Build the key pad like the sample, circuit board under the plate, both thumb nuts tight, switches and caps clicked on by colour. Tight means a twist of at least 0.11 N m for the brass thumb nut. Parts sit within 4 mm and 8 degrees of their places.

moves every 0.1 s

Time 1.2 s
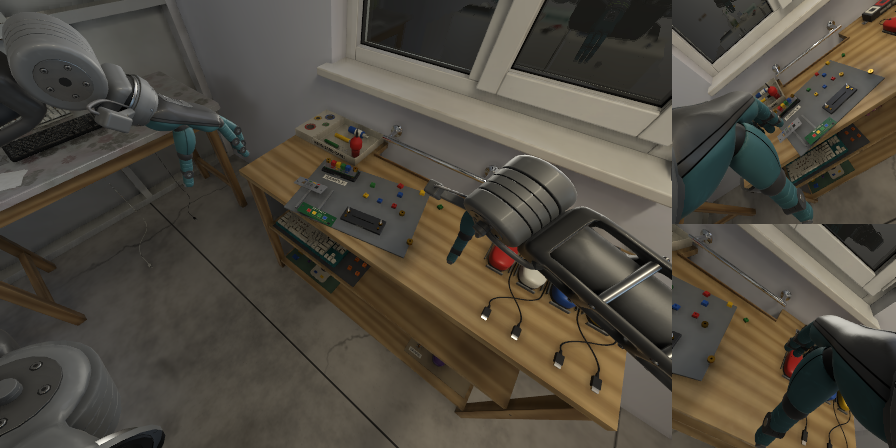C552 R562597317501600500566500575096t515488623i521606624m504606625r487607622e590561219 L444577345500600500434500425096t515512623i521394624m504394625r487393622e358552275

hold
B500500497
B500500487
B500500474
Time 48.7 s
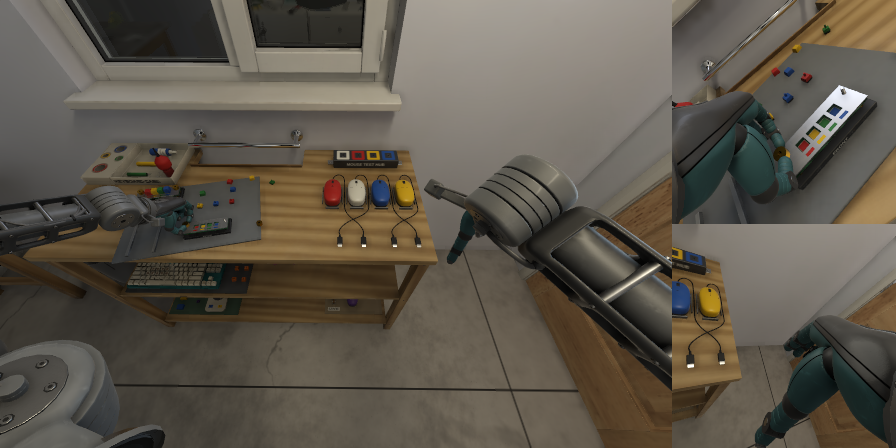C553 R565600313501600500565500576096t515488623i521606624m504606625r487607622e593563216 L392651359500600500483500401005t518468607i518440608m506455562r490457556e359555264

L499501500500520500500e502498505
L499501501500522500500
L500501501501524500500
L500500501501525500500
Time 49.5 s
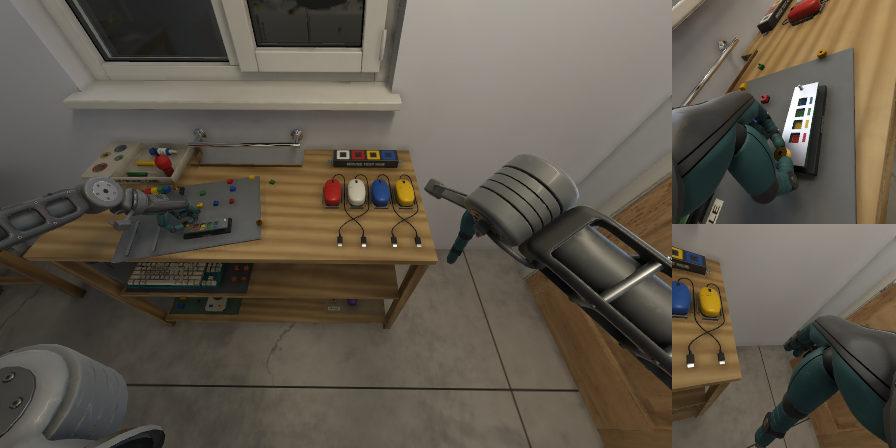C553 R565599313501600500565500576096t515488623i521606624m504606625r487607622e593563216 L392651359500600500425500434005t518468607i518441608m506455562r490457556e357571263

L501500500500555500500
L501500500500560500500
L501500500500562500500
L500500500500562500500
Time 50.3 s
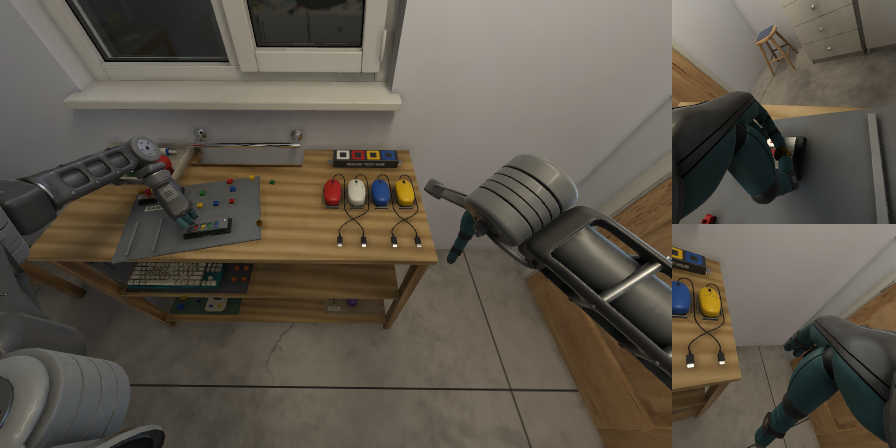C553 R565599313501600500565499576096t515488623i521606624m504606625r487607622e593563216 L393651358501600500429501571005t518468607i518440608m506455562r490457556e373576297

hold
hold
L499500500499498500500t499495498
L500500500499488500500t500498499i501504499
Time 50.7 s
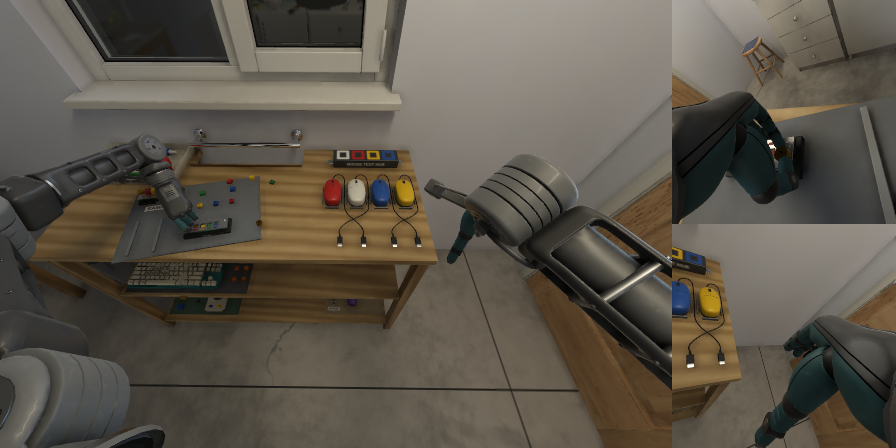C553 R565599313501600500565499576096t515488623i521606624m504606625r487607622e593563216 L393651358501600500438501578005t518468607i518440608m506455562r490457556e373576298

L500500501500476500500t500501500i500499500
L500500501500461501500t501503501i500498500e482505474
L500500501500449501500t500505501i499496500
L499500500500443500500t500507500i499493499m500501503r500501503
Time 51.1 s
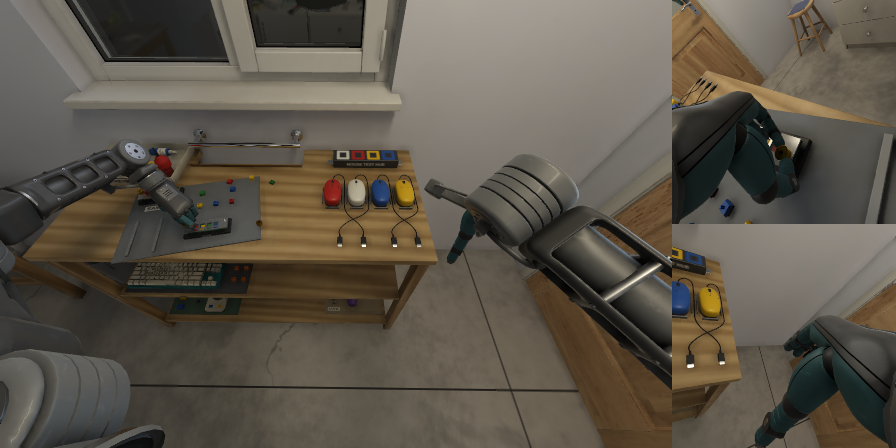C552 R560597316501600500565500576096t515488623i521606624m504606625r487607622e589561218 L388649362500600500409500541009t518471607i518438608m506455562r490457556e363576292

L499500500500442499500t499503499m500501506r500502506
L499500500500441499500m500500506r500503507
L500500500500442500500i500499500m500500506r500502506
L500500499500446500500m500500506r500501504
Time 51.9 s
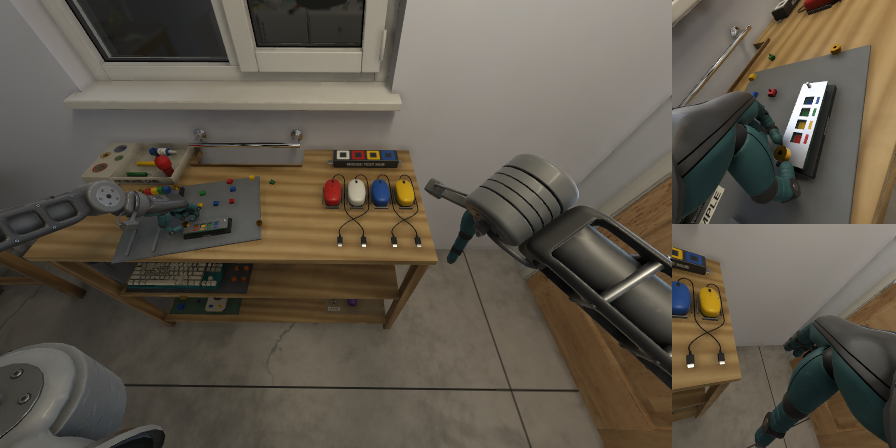C553 R565599313501600500565500576096t515488623i521606624m504606625r487607622e593563216 L392651359500600500443499418015t517474607i517432608m506456574r490460565e357565262

L500500500500480499500
L499500500500480500500
L500501499499480500500e509470511
L501501499499480500500
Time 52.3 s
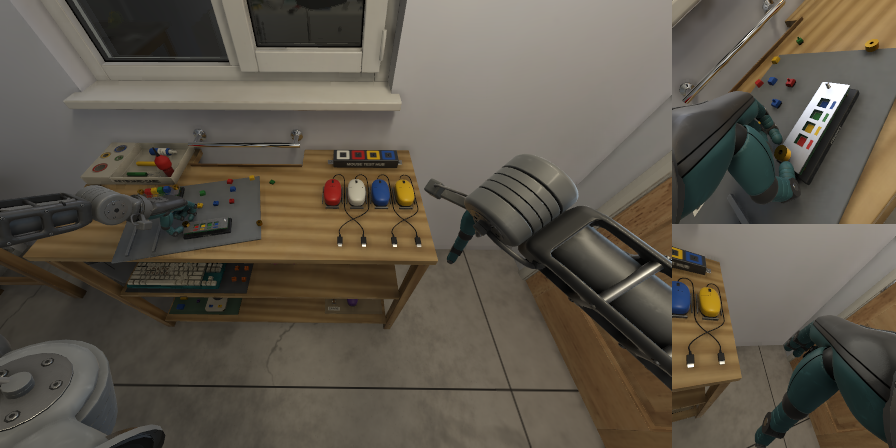C553 R565599313501600500565500576096t515488623i521606624m504606625r487607622e593563216 L392651359500600500465500407015t517474607i517432608m506456574r490460566e360553266

L501500500500479499500
L500500500500478500500
L500500500500477500500
L499500500500477500500
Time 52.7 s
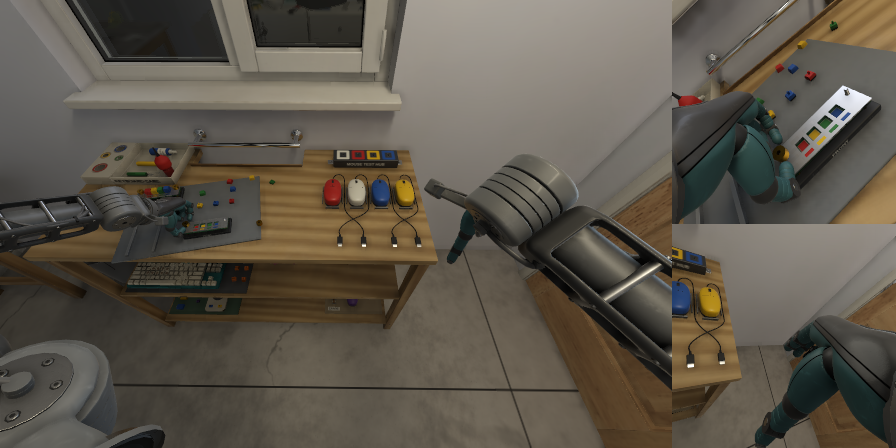C552 R560597316501600500565500576096t515488623i521606624m504606625r487607622e589561218 L388649362500600499496499400015t517474607i517432608m506456574r490460566e355553268

L499499501500473500500
L500500500499460500500
L500500500500448501500e502524521
L501500500500442501500
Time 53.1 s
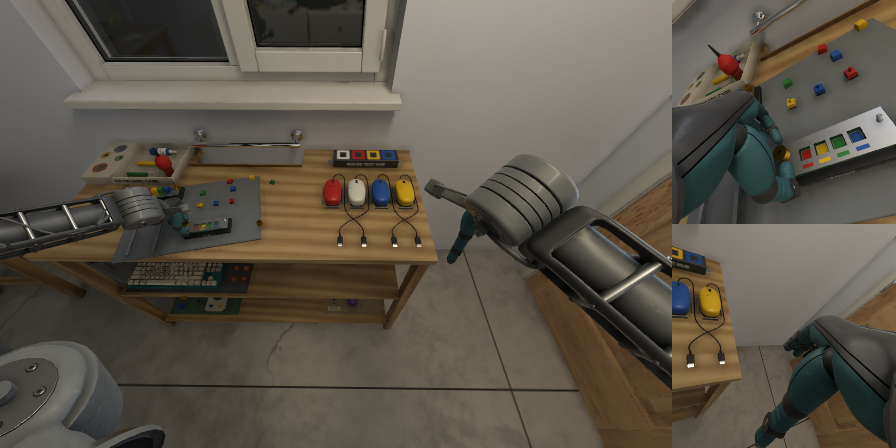C552 R560597316501600500565500576096t515488623i521606624m504606625r487607622e589561218 L387649362501600499537499407015t517474607i517432608m506456574r490460566e354561271

L500499500500441501500
L500499500499441501500
L500500500499441501500
L501501499499441500500
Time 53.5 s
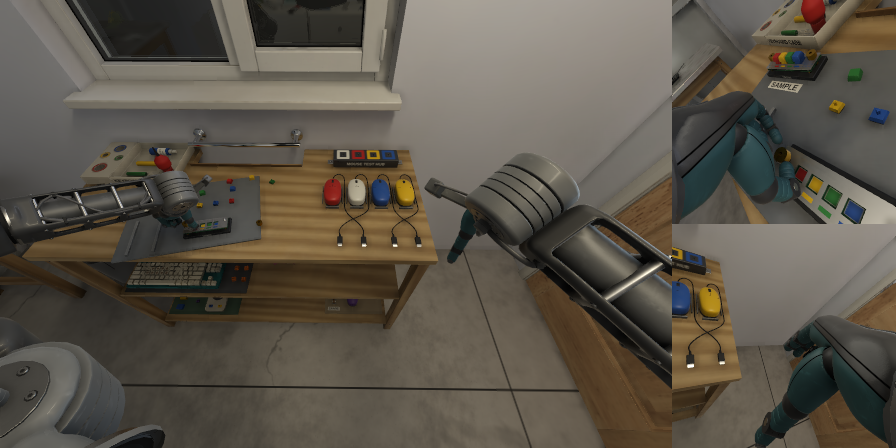C552 R560597316501600500565499576096t515488623i521606624m504606625r487607622e589561218 L387649362500600501596500472015t517474607i517432608m506456574r490460566e360567287

L501501499499450500500
L501500499499471500500
L500500500499489500500
hold
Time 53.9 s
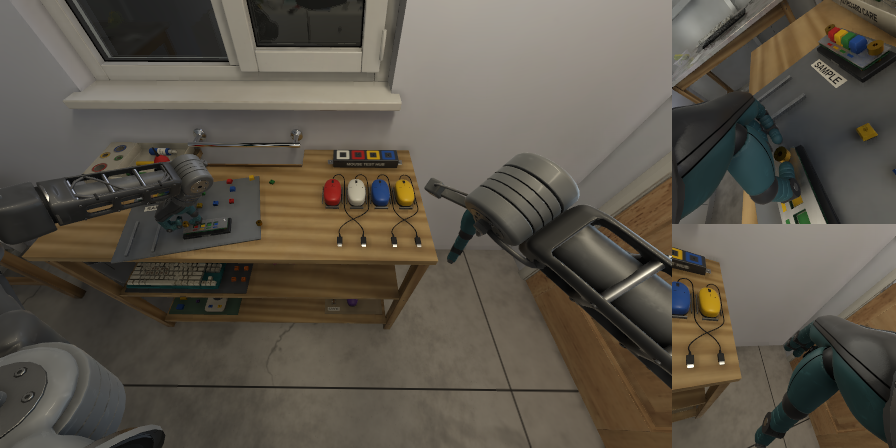C552 R560597316501600500565499576096t515488623i521606624m504606625r487607622e588561218 L388649361500600500599500517015t517474607i517432608m506456574r490460566e365570296

L500501500499500500500
Lt500496500i500503500
Lt500495500i500505500
hold
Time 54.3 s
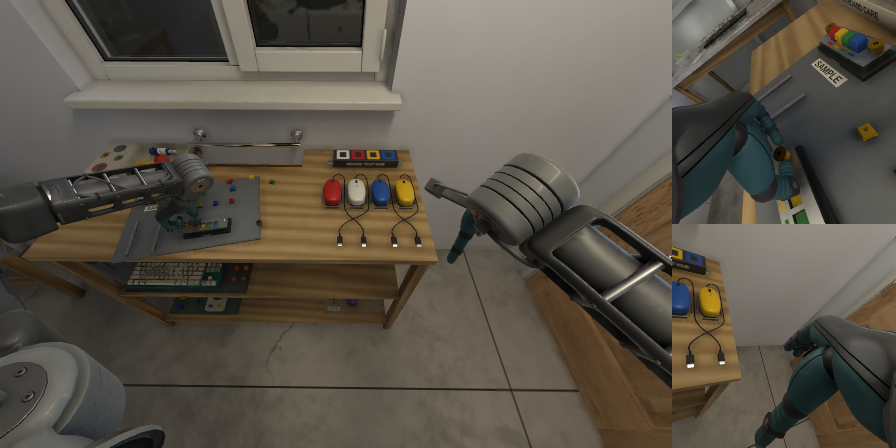C552 R560597316501600500565500576096t515488623i521606624m504606625r487607622e588561218 L387649361500600500598500518011t517471607i517435608m506456574r490460566e365570296

Li500505500
Li500505500
Lt500504500i501505500
Li501505500
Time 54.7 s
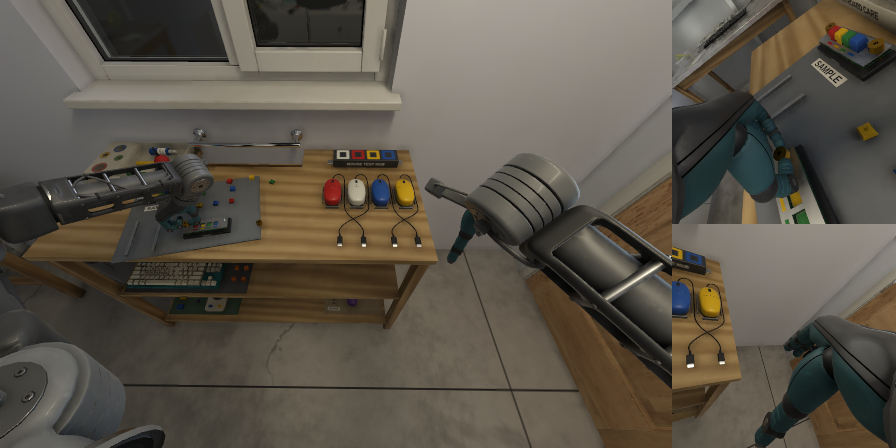C552 R560597316501600500565500576096t515488623i521606624m504606625r487607622e589561218 L387649361500600500598500518007t517470607i518440608m506456574r490460566e365570296

Lt500498499i500502499
L501500500t501494498i501503497m500500498r500499498
Lt501492497i501505496m500500497r500500497
Lt501495498m500500497r500500497
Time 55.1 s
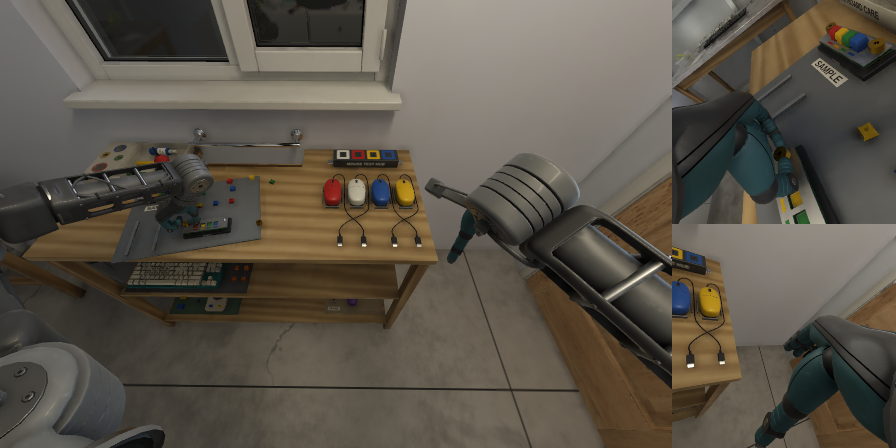C552 R560597316501600500565500576096t515488623i521606624m504606625r487607622e589561218 L387649361500600499598500518006t518469606i519440608m506456572r490460564e365570296

Lt500495499i501507497m500500497r500500497
Lm500500497r500500497
Lt500495498m500500497r500500497
Lm500500497r500500497
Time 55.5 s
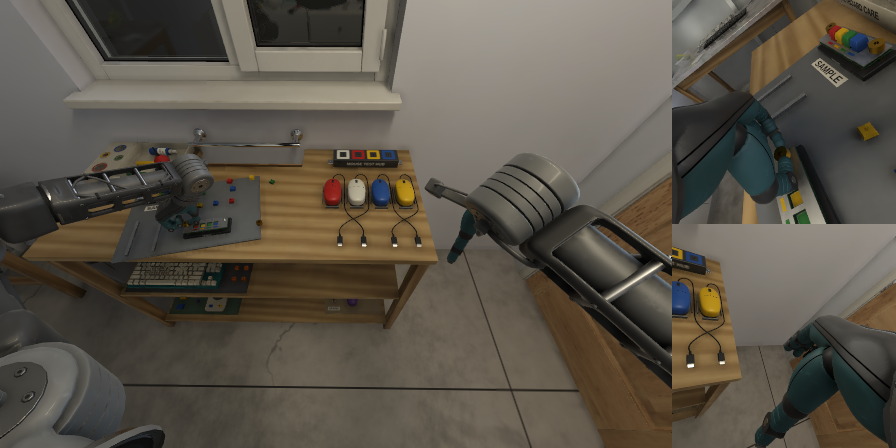C552 R560597316501600500565500576096t515488623i521606624m504606625r487607622e589561218 L388649361500600499598500518005t518468607i518440608m507456569r490460561e365570296

hold
L500500501500502500500m500500497r500499498
L500500501500520500500
L500501501500543499500e482494472
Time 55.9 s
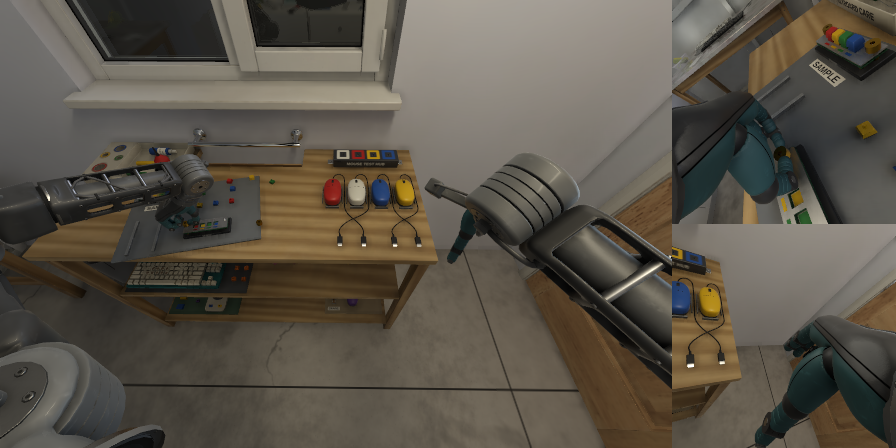C552 R560597316501600500565499576096t515488623i521606624m504606625r487607622e589561218 L388649362500600499600500509005t518468606i518440608m507456565r490459558e364570295

L500501501500558499500t500496498m500499498r500499499
L500501501501561499500
L500501501501561499500
L501501501500561499500r500499499e484483454
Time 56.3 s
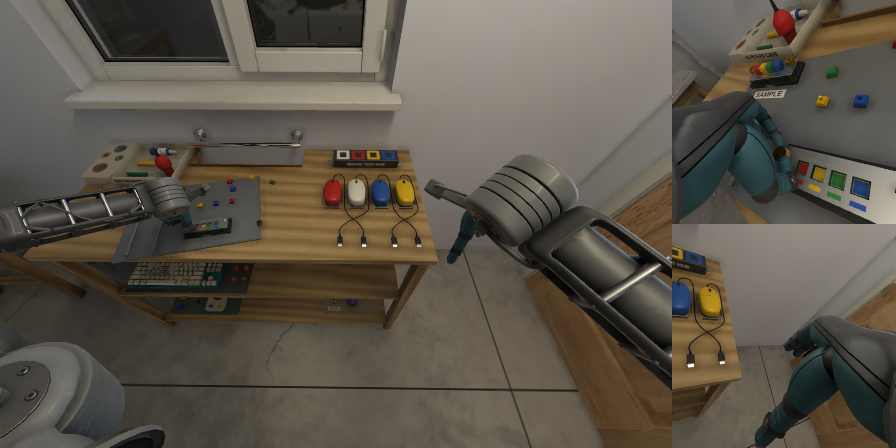C553 R565600313501600500565500576096t515488623i521606624m504606625r487607622e593563216 L392651359500600499575499434005t518468606i518440608m507455563r490458557e361566275

L501501500500559500500
L501501500500555499500
L501501500500546499500
L501501500501534499500
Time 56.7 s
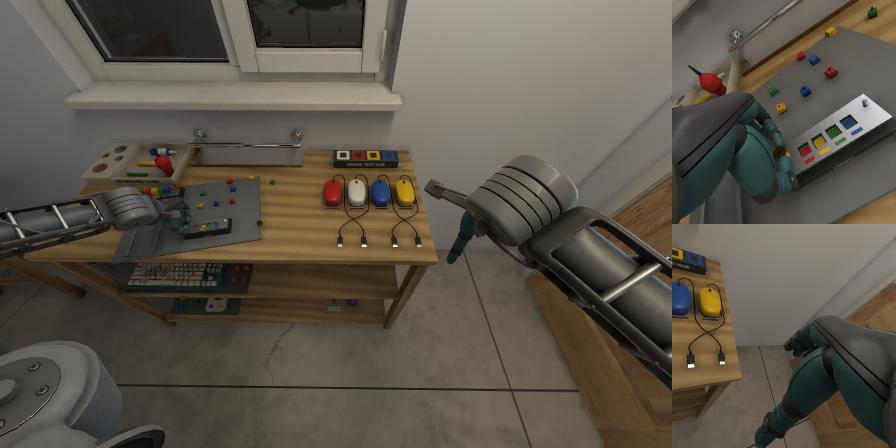C553 R565600313501600500565500576096t515488623i521606624m504606625r487607622e593563216 L392651359500600499510499401005t518468606i518440608m507455563r490457556e358559264

L501501500501524499500
L501501500500520499500e506484507
L501501500499519500500
L501501500500519500500
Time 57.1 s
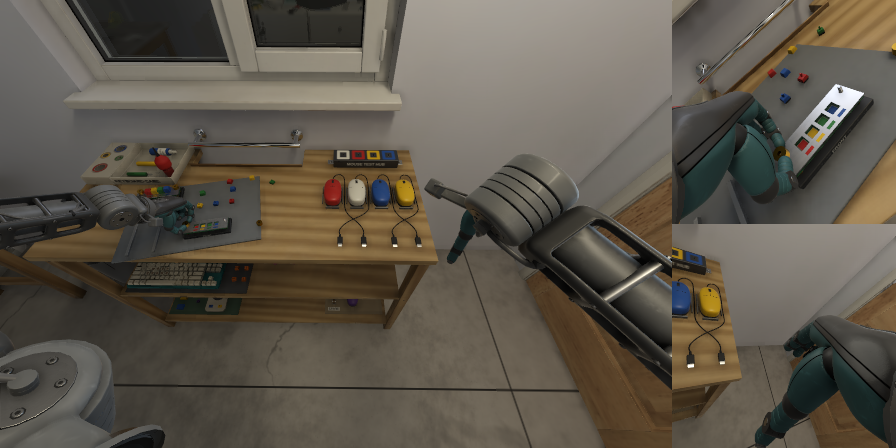C552 R560597316501600500565500576096t515488623i521606624m504606625r487607622e589561218 L388649362500600499479499402005t518468606i518440608m507455563r490457556e356550270

L500501500500519500500e497508498
L500500501500521500500
L501500501500524500500
L501500501500525500500
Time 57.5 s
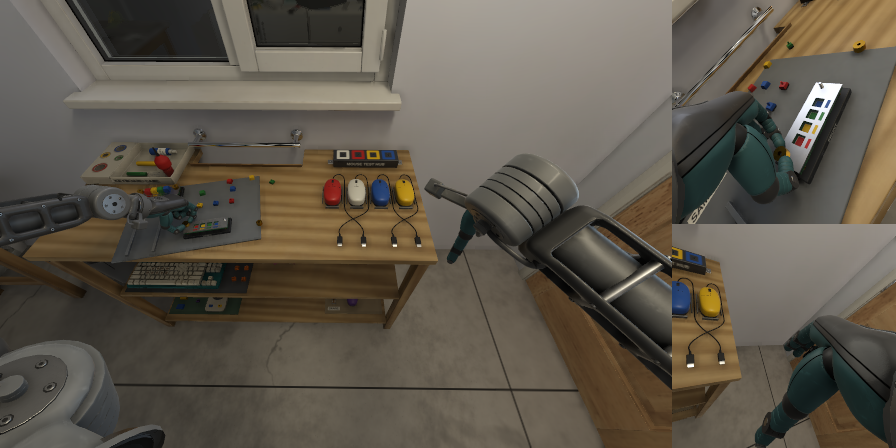C552 R560597316501600500565500576096t515488623i521606624m504606625r487607622e589561218 L388649362500600499453499412005t518468606i518440608m507455563r490457556e354557267

L501500501500525500500
L501500500500528500500
L501500500500539500500
L501500500500550500500
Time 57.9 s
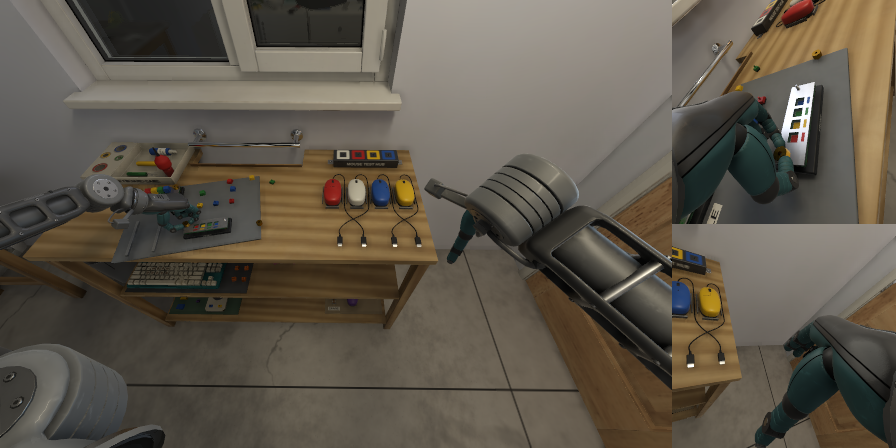C552 R560597316501600500565500576096t515488623i521606624m504606625r487607622e589561218 L388649362500600499422499438005t518468606i518440608m507455563r490457556e353569268

L501500500500557500500
L501500500500560500500
L501500500500562500500
L501500500500562500500
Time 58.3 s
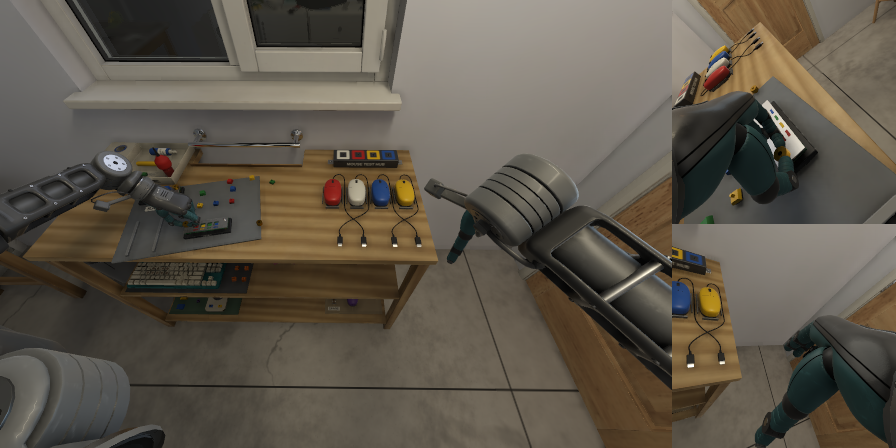C552 R560597316501600500565499576096t515488623i521606624m504606625r487607622e589561218 L388649362500600500401500513005t519468607i518441608m507455563r490457556e359575285

L501500500500562500500t498496497i501507496
L500500500499560500500
L500500500499541501500
L500500500499518501500
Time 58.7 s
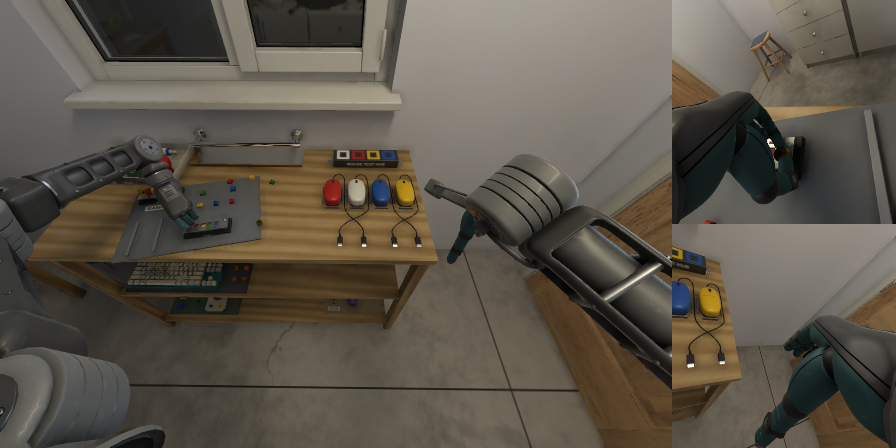C552 R561597316501600500565499576096t515488623i521606624m504606625r487607622e589561218 L388649362501600500437501577005t518468606i518440608m507455563r490457556e369574301

L500500499500504501500
hold
hold
L500500500500488501500t499498499i501504498
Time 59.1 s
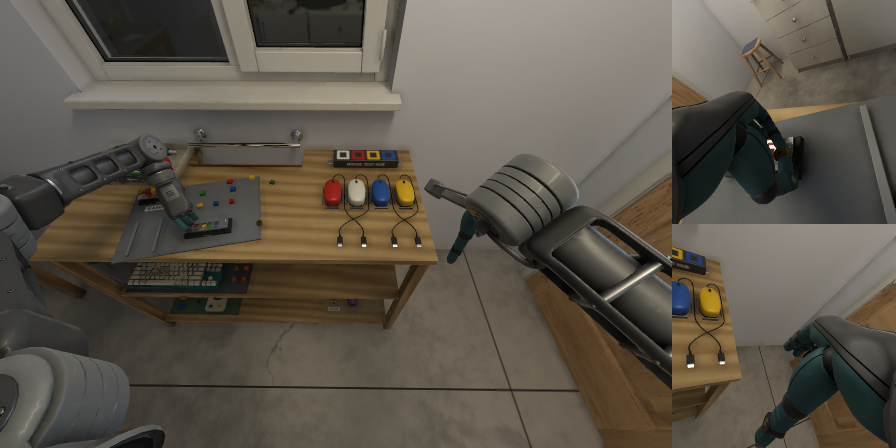C552 R560597316501600500565500576096t515488623i521606624m504606625r487607622e589561218 L388649362500600500439500579005t518468607i518440608m507455563r490457556e369574301

L500500500500475501500t500499500i500501500
L500500500500459500500t500502500i500498500e481503473
L500501500500449500500t500504500i499496500
L500501500500443500500t500507500i499492499m500501502r500501502
